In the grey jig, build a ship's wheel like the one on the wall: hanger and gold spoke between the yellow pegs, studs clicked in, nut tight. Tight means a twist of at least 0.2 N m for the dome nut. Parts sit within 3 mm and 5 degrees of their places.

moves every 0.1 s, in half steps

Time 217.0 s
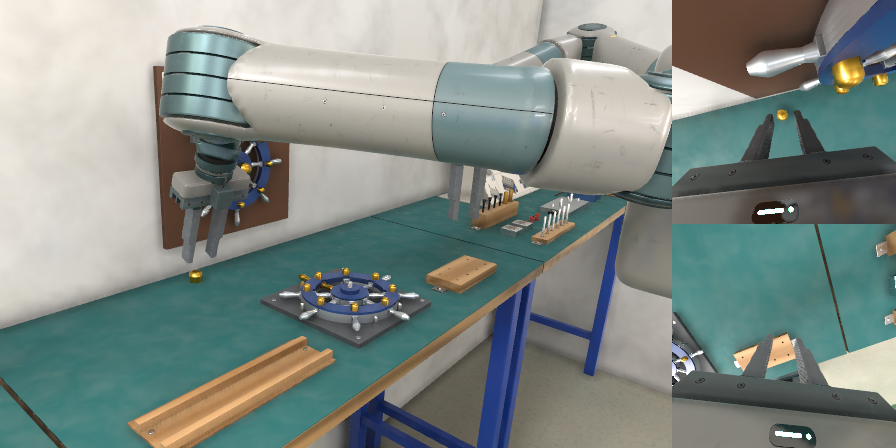C516 R573579522500600500595500532040e645488562 L440593483477594523571500570038e472508385

L480534505
L494520502
hold
hold
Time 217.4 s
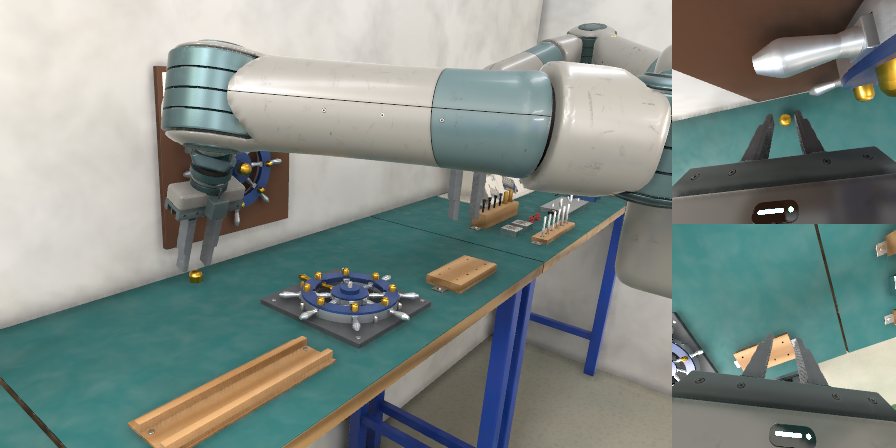C516 R573579522500600500595500532040e645488562 L438596483476594524570500571038e472511386

hold
L504498500
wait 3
L504496500
hold
hold
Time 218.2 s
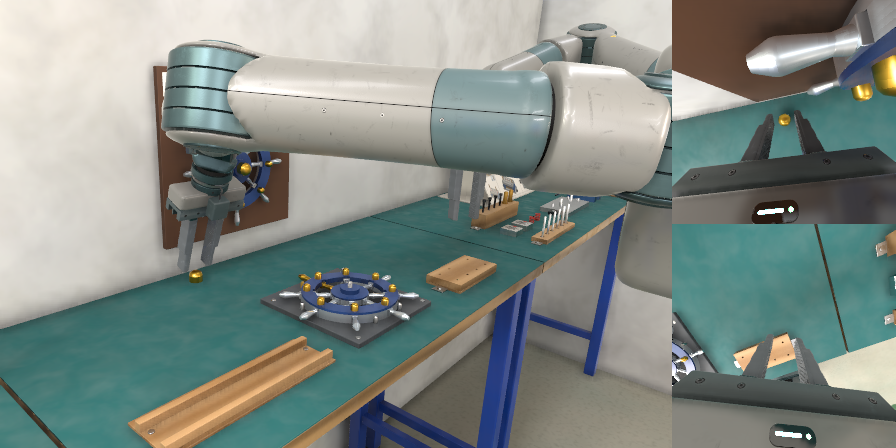C516 R573579522500600500595500532040e645488562 L438596484476594524570500571038e472511386

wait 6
L500498498
hold
hold
hold
L502498498
hold
hold
hold
hold
L502498500500498500500
hold
hold
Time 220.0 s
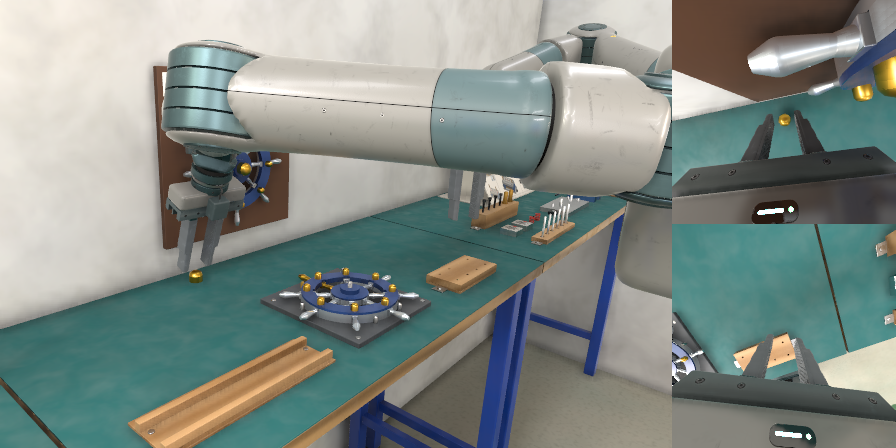C516 R573579522500600500595500532040e645488562 L438596484476594524570500572038e472511386

hold
L502498498
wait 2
L502510498
L502522498500502502500
L500532498
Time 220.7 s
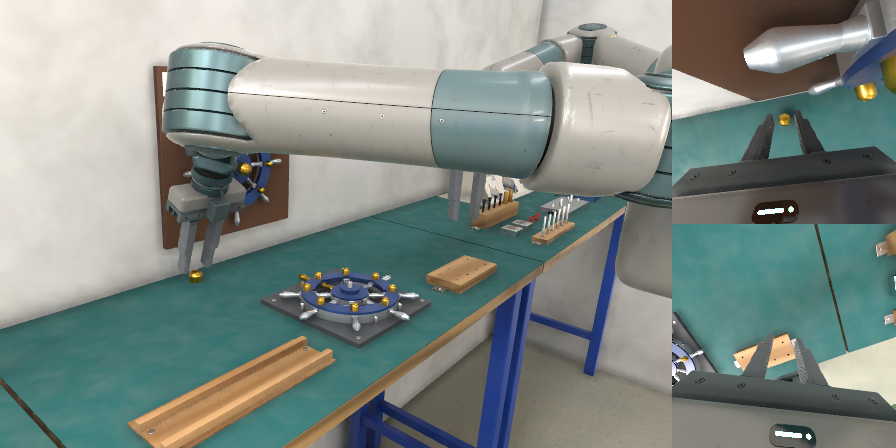C516 R573579522500600500595500532040e645488562 L438598483476594524570500572038e472512386

L500532500
L500522500
hold
hold
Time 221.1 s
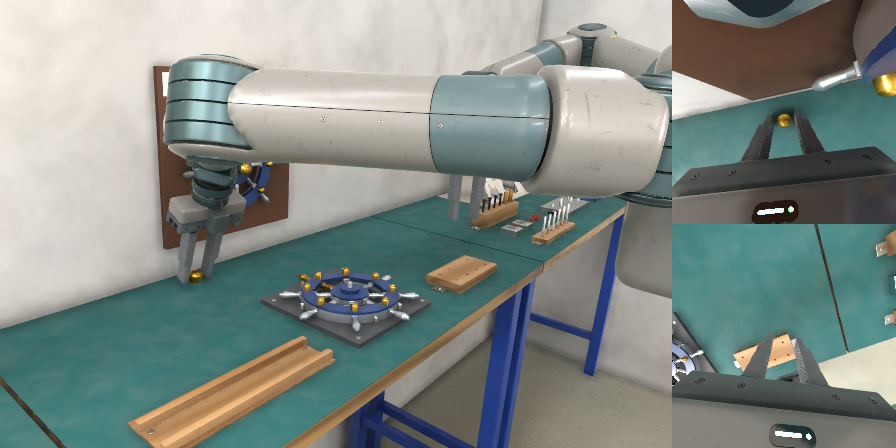C516 R573579522500600500595500532040e645488562 L438602484475594524570500571038e472515387

L502498498500500500462
hold
L502498498
hold
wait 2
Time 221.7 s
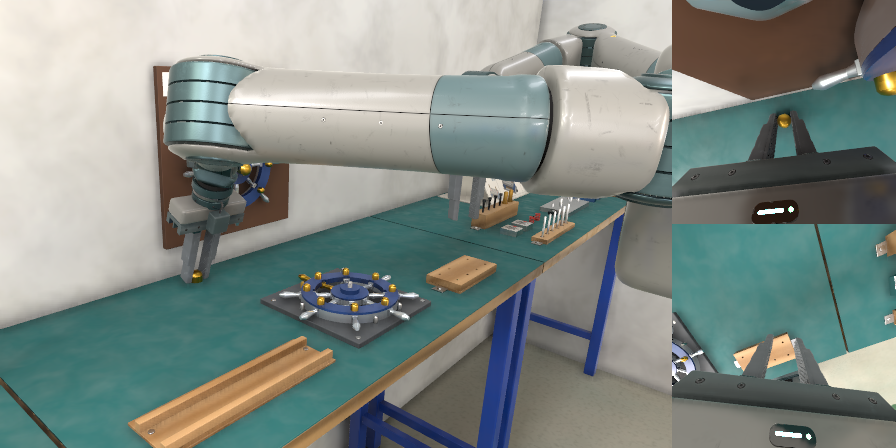C516 R573579522500600500595500532040e645488562 L438602483475594524570500571025e472515387

L502484498e502488504
L504470498
L508446498500498500500
L514428497500496500500
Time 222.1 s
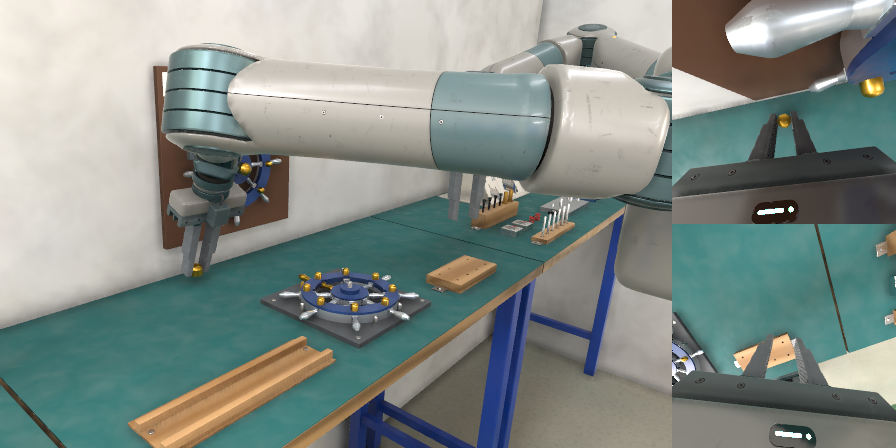C516 R573579522500600500595500532040e645488562 L439597483475594524570500571025e472512386

L528418491500490498500
L547416486500484498500
L573428477498476496500e503452488
L597444470498468496500e502456490
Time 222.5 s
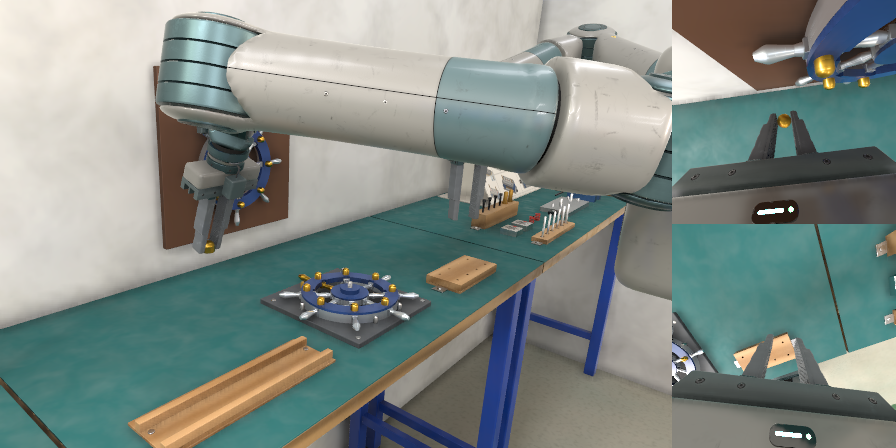C516 R573579522500600500595500532040e645488562 L446585481474594522563500578025e472505383

L620464466496462496500e504460500
L634482460496456498500
L642492459498452498500
L646498457498452498500
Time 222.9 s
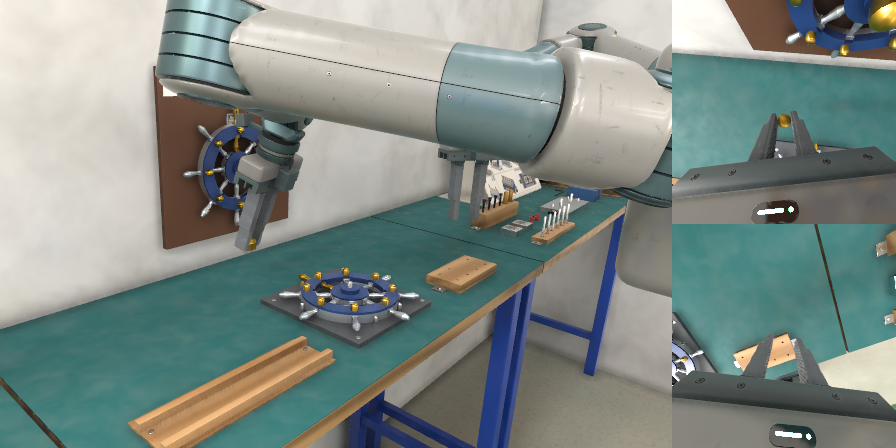C516 R573579522500600500595500532040e645487562 L464582476471595515545500589025e473499383

L648498455498452498500e506484536
L648500455498450500500e509486554
L648502455500450502500e511486563
L646506457500450502500
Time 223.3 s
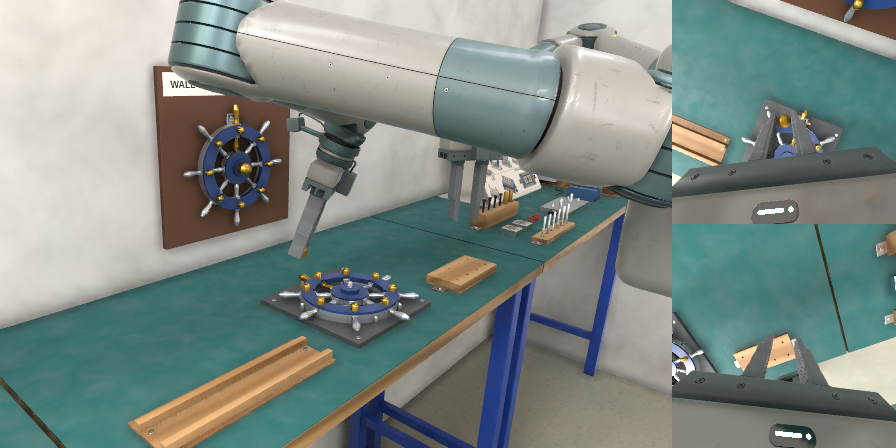C516 R573579522500600500595500532040e645487562 L490582467468594505516500599025e474497389

L638518458500454502500
L622530464500460502500
L587538474500472502500
L553538484500484502500
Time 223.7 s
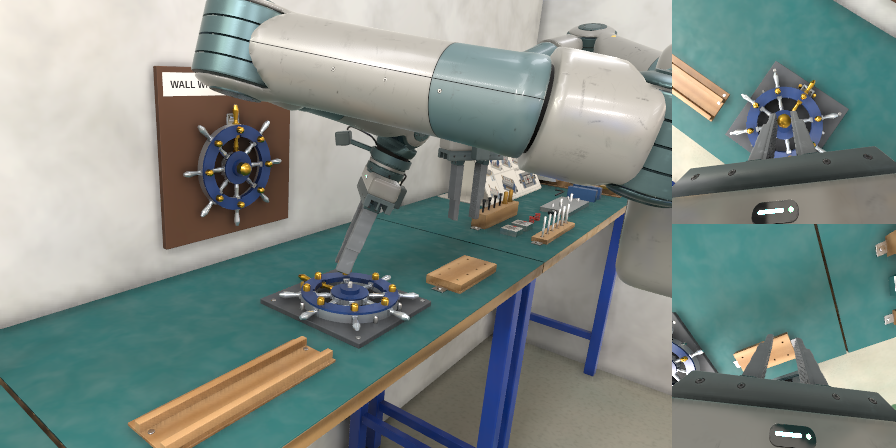C516 R573579522500600500595500532040e645488562 L508587462465594499496500600025e477499402

L524528491
hold
hold
hold
hold
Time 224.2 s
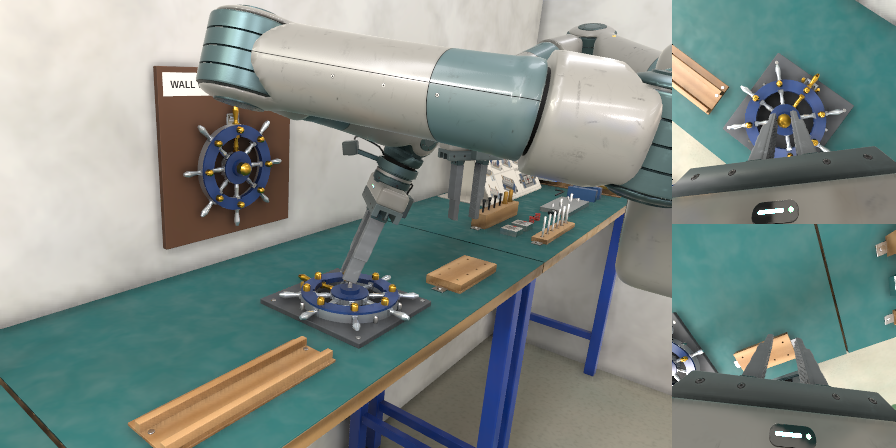C516 R573579522500600500595500532040e645488562 L510590461465594498494500600025e477501404

hold
L500498498
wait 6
L500500498
L500502498
L500506498500498500500
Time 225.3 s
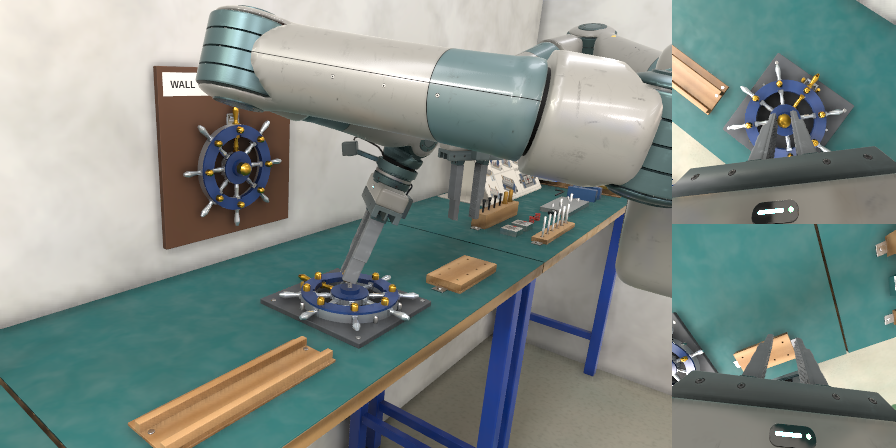C516 R573579522500600500595500532040e645488562 L510590461465594498494500600025e477502404

L500510498
L502510498
L502510498
hold
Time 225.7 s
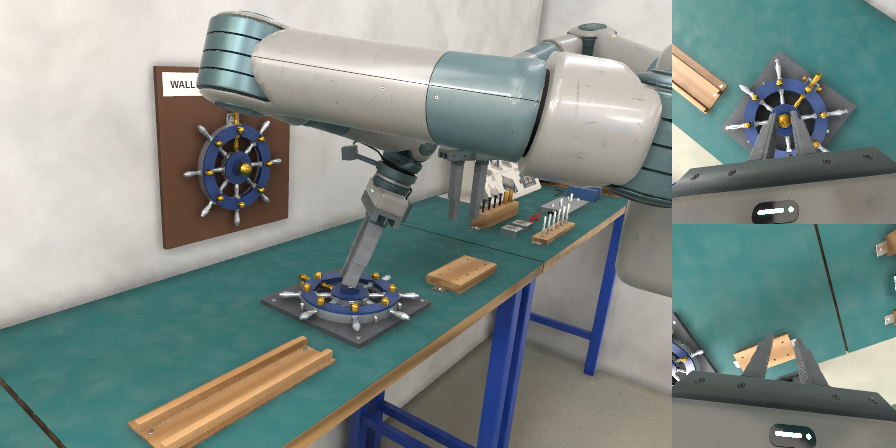C516 R573579522500600500595500532040e645488562 L510592461465594498493500600025e477503405

L500504498
hold
hold
L502500498500500500510
L502500498500500500509e500494500
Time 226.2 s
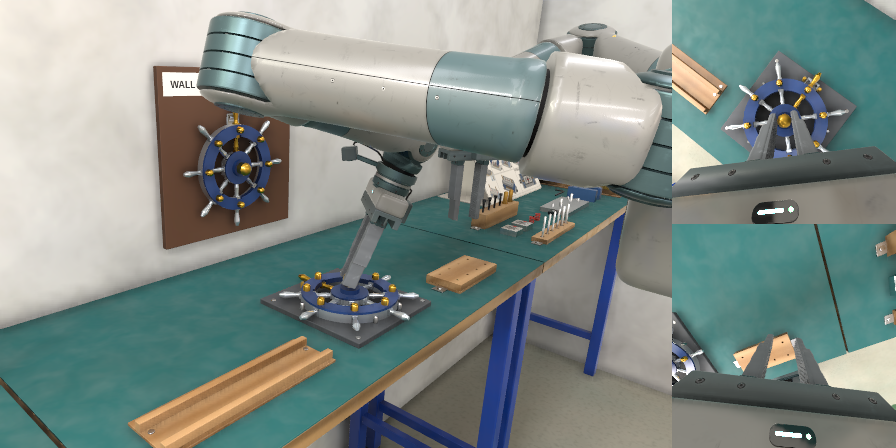C516 R573579522500600500595500532040e645488562 L510592461465594498493500600035e477503405

L502500498500500496500e498496494
L500498500500500492500
L502498500503500484500
L502500498503500478500
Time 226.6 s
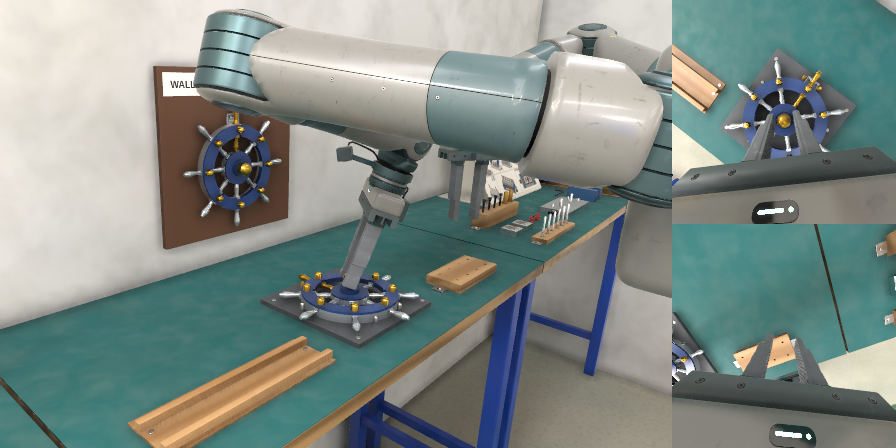C516 R573579522500600500595500532040e645488562 L510592462470596498493500600034e477503403

L504502498503500468500
L506502498504500464500
L506500500504500464500
L506500500504500466500
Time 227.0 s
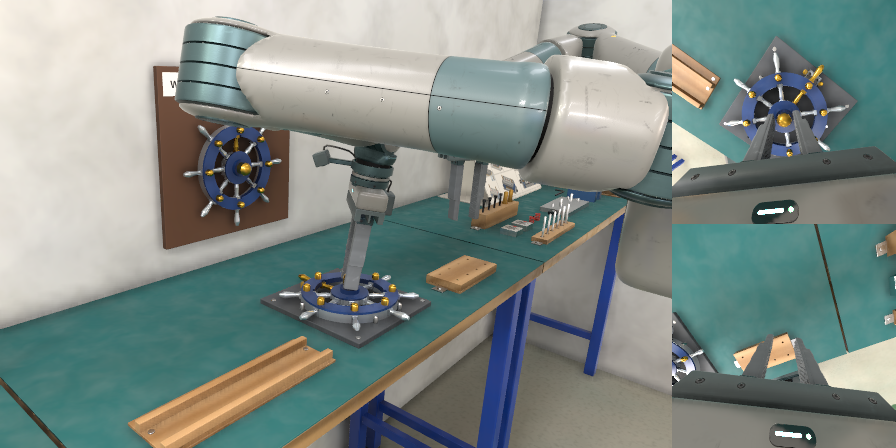C516 R573579522500600500595500532040e645488562 L511593461489599499493500600034e474505394

L504500500503500474500
L504500498503496482500
L502498498502472490500
L502498498502444496500e498500492
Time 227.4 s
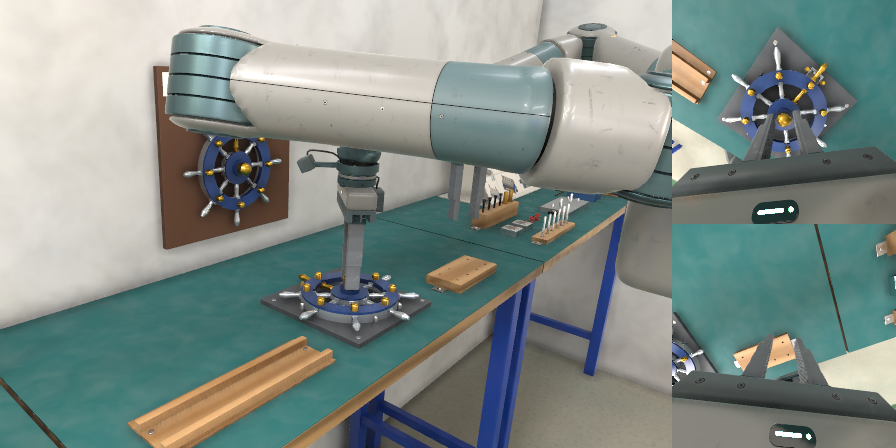C516 R573579522500600500595500532040e645488562 L511593462499600500489500599034e473508388

L500498498500422498500
L502498498500416500500
L502498500500436500500
L502498500500464500466
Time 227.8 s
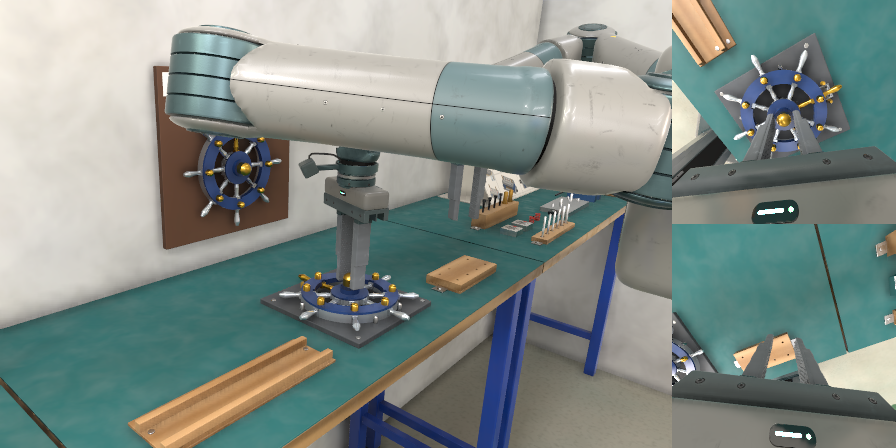C516 R573579522500600500595500532040e645488562 L511593462500600500447500585034e473508388

L500498498500488500500
L500498498500510500500
L500498498500550500500
L500498498500594500500e500498502
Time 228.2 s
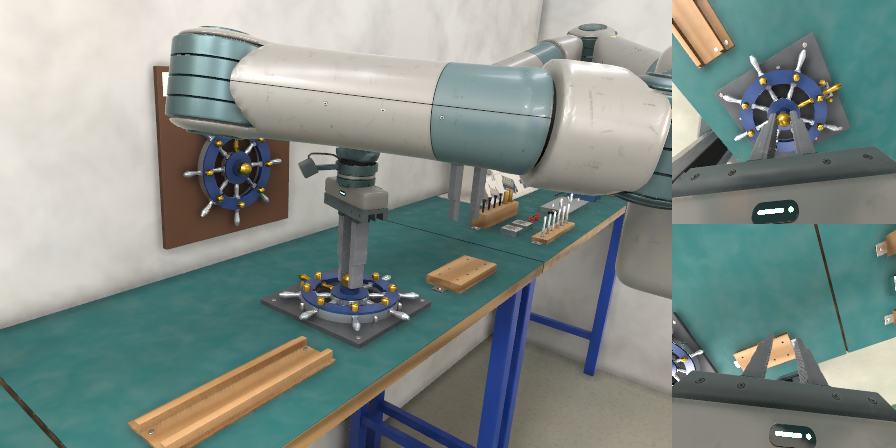C516 R573579522500600500595500532040e645488562 L511593462500600500457500590024e473508388

L500498498500626500500
L500500498500640500500
L500500498500644500500e502496504
L500500498500646500500
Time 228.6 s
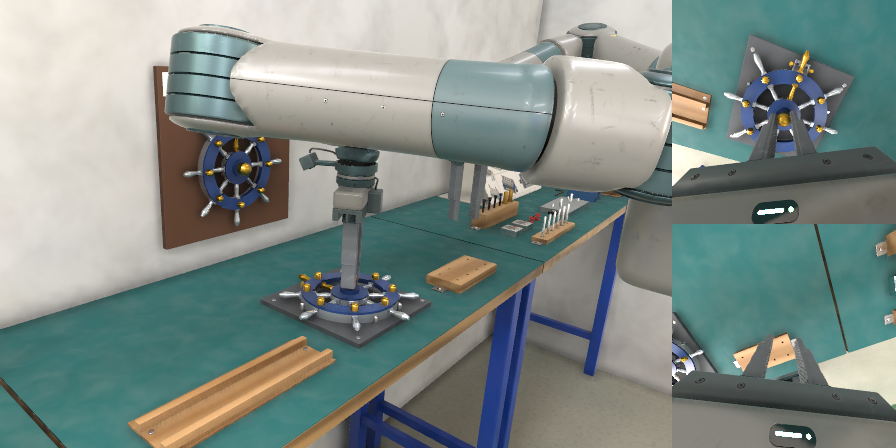C516 R573579522500600500595500532040e645487562 L511593462500600500531500595024e473508388

L500500498500646500500
L500500498500646502500
L500500498500646502500e502498508
L502500498500648502500
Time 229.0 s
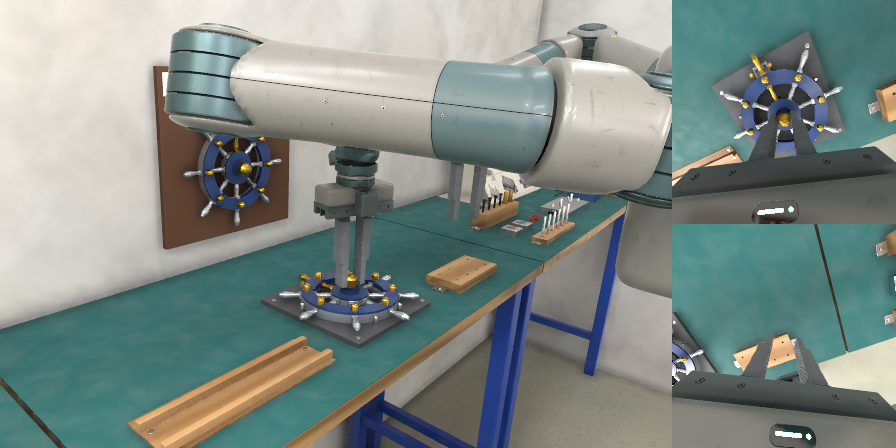C516 R573579522500600500595500532040e645488562 L511593461500600500591500543024e473507387

L502500498500648502500
L502500498500648500500
L502500498500646500500e502494504
L502500498500646502500
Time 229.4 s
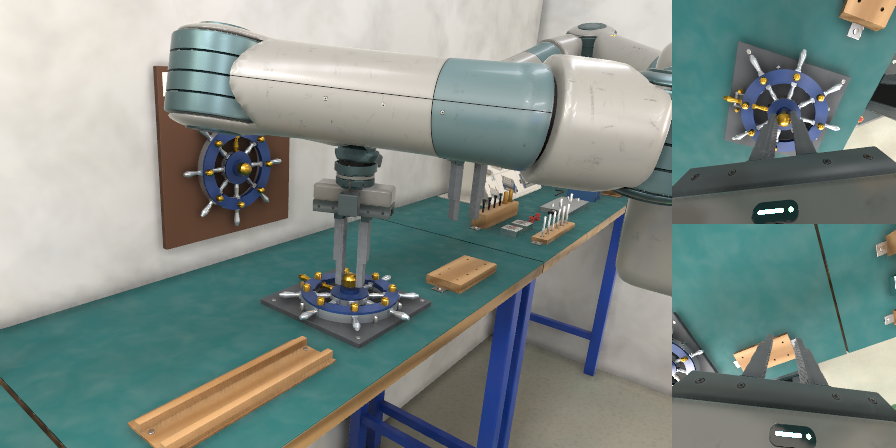C516 R573579522500600500595500532040e645487562 L511593461500600500593500463024e473507387

L502500498500646502500
L502500498500648502500
L502500498500648502500
L502500498500648502500e502498508
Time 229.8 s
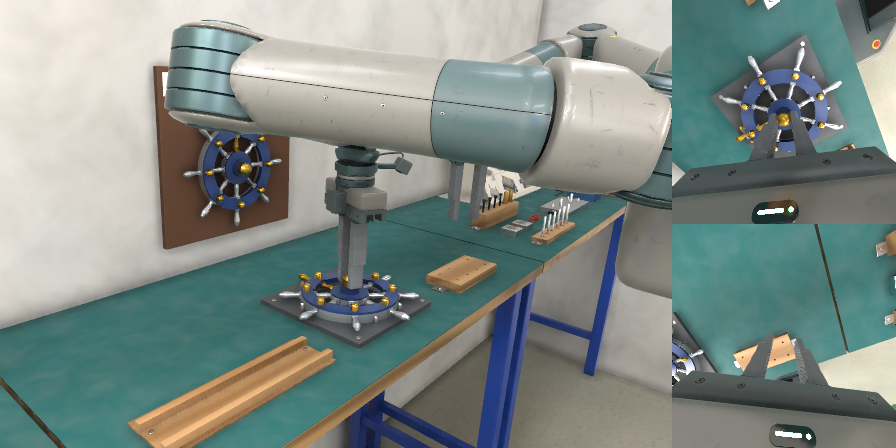C516 R573579522500600500595500532040e645488562 L511593461500600500536500407024e473507388

L502500498500648500500
L502500498500648500500
L502500498500646500500
L502500498500646500500e502498506
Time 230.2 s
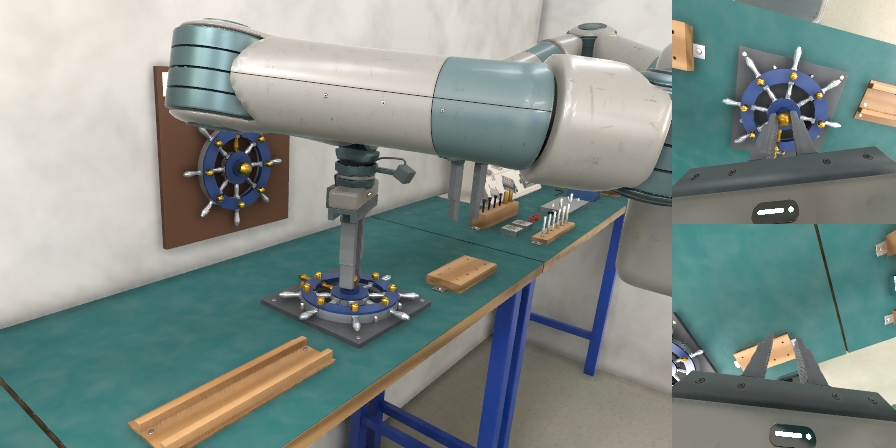C516 R573579522500600500595500532040e645487562 L511593462500600500457500410024e473506388

L502500498500646500500
L502500498500648500500
L502500498500648500500
L502500498500648500500e502496504
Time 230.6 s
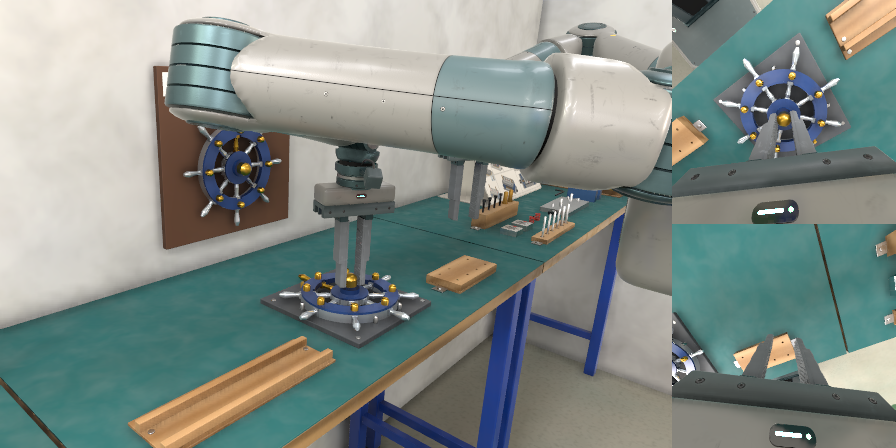C516 R573579522500600500595500532040e645487562 L511593462500600500405500470024e473506388

L502500498500646500500
L500500498500638500500
L500500498500602500500
hold
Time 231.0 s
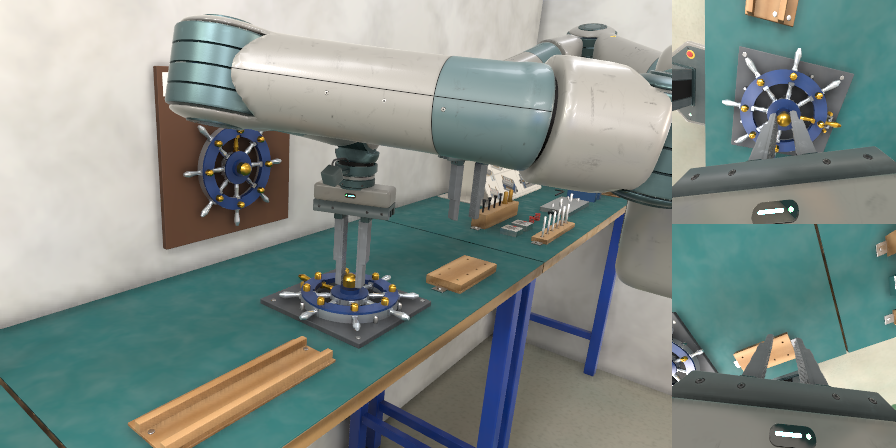C516 R573579522500600500595500532040e645488562 L511593462500600500408500538024e473505388

hold
hold
hold
hold
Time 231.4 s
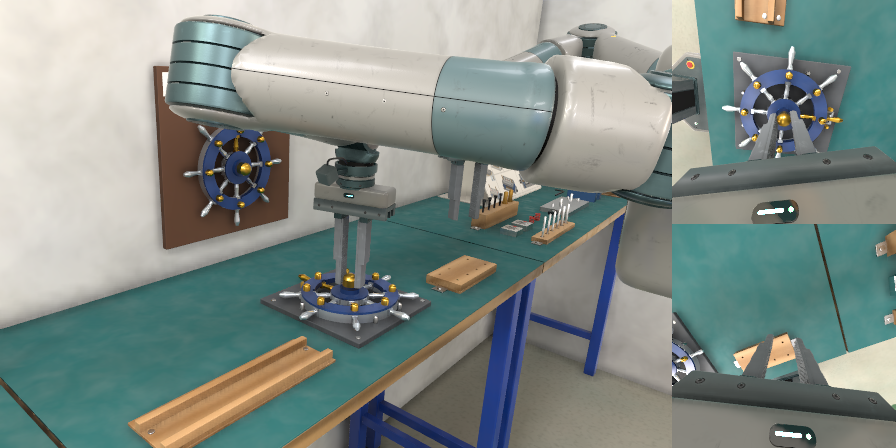C516 R573579522500600500595500532040e645488562 L511593462500600500410500543024e473505388

L500500498500456502510
L500500498500410500500e500500502
L500500498500374500500
L502498500500362500500
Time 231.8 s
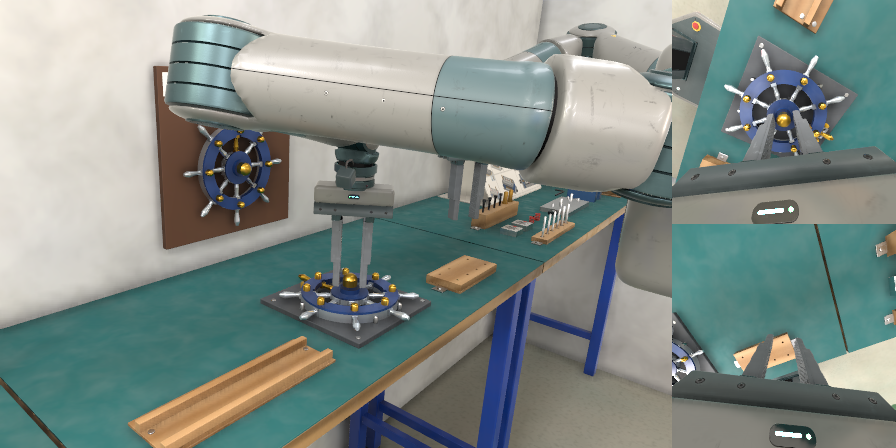C516 R573579522500600500595500532040e645487562 L511593461500600500400500498034e473505388

L502496500500358500500
L502498500500356500500e500500502
L502498498500356500500
L502498498500356500500
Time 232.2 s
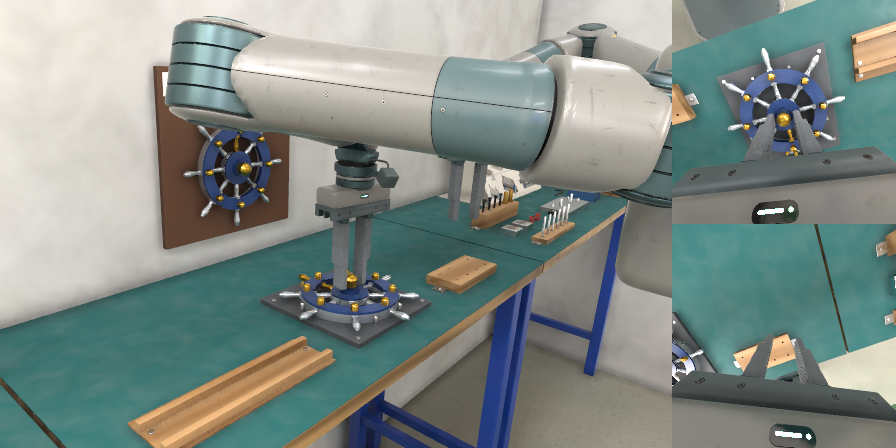C516 R573579522500600500595500532040e645488562 L511593462500600500432500427034e473506388

L502498498500356500500
L500498498500354500500e500504502
L500498498500354500500
L500498498500356502500
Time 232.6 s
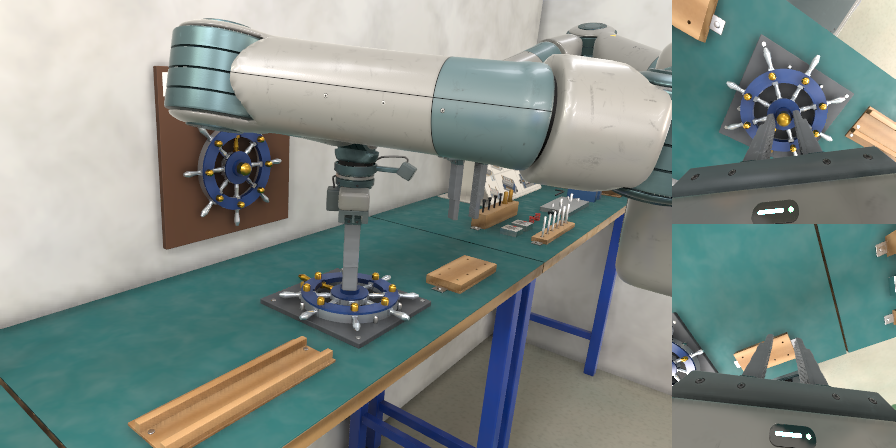C516 R573579522500600500595500532040e645487562 L511593461500600500506500400034e473506388

L502500498500356500500e502502506
L502498500500356500500
L502498500500354500500
L502498500500354500500
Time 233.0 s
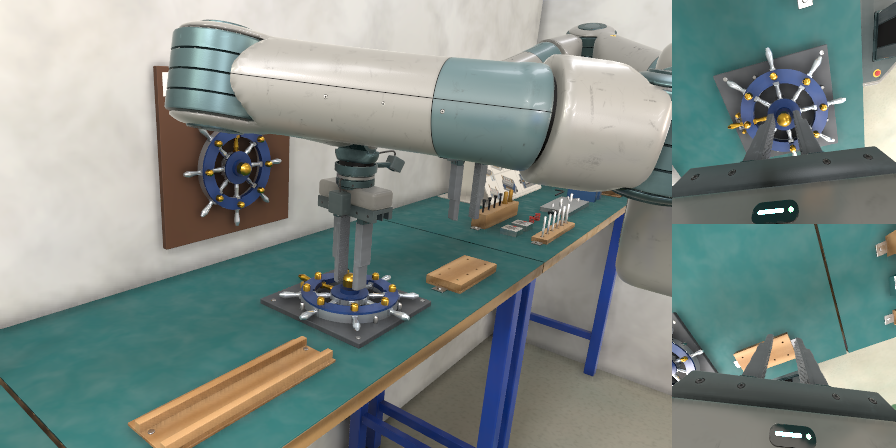C516 R573579522500600500595500532040e645487562 L511593461500600500576500435034e473507388

L502498498500356500500e500504502
L502498498500356500500
L502498498500356500500
L502498498500356500500e500504502
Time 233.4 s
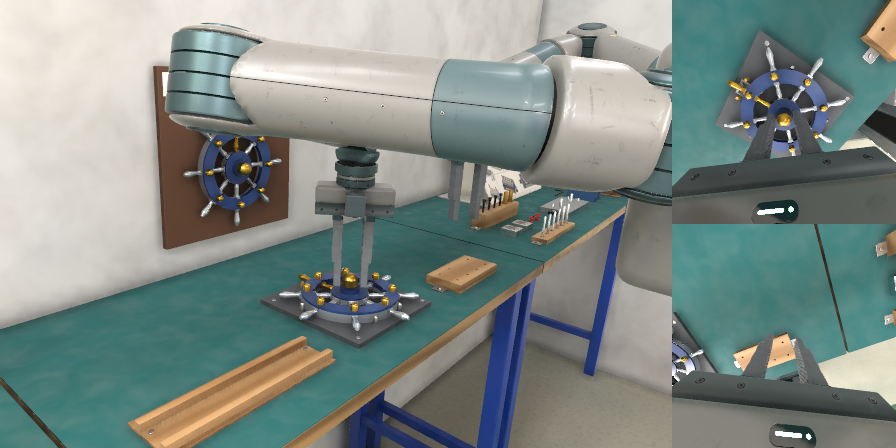C516 R573579522500600500595500532040e645487562 L511593461500600500600500509034e473507388

L500498498500356500500
L500498498500354500500e500498500
L500498498500354500500
L502498500500354500500
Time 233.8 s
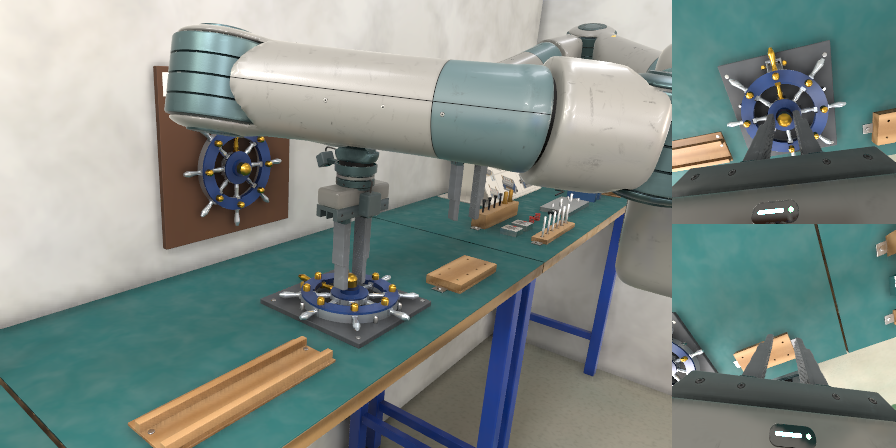C516 R573579522500600500595500532040e645488562 L511593461500600500562500579034e473507388

L502498500500356500500
L502498500500364500500e500502502
L502500498500400500500
L502500498500444500466
